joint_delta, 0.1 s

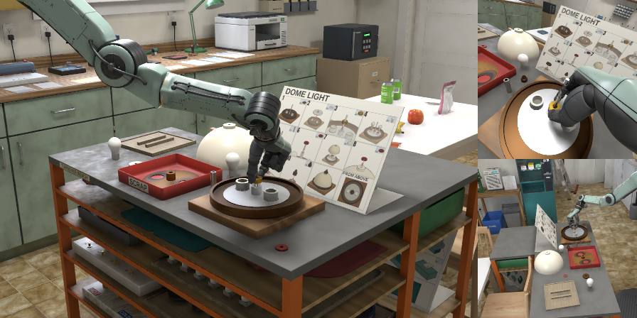R joints 30 39 40 42 -82 -66, 656 -159 101, -19 28 -94, 82 57 0, 12, tips 20 35 149, 21 76 150, 8 54 76, -14 51 68. Torso joints 836. Base. Camera 147 -1456 606, 32 90 -31, 94 -33 -1

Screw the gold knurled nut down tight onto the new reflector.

R500500500500501500488t501505499i501495499m500500501r500499500 B500500500
